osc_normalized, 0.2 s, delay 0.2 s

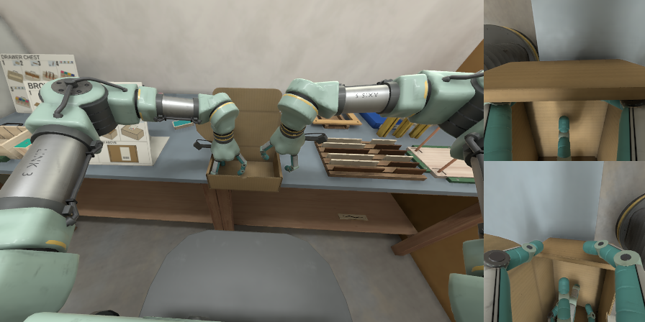R 503 -107 90, 31 -2 -95, -81 52 -27, 69, tips 0 -43 146, 34 19 146, -41 22 146. L 497 78 18, -1 0 -100, 88 47 -1, 73, tips 0 44 146, 38 -22 147, -39 -23 147. Base. Head 3 45. Camera 105 4 464, 71 4 -71, 5 -100 0

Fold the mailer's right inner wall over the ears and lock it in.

[0.005, 0.004, 0.003, 0.000, 0.000, 0.000, -0.01, 0.000, 0.000, 0.000, 0.000, 0.000, 0.000, 0.000, 0.000, 0.000, 0.000, 0.000, 0.000, 0.000, 0.000, 0.000, 0.03, 0.000, 0.000, 0.000, 0.000, 0.000, 0.000, 0.009, 0.012, -0.001, 0.000, 0.000, 0.000, 0.000, 0.000]
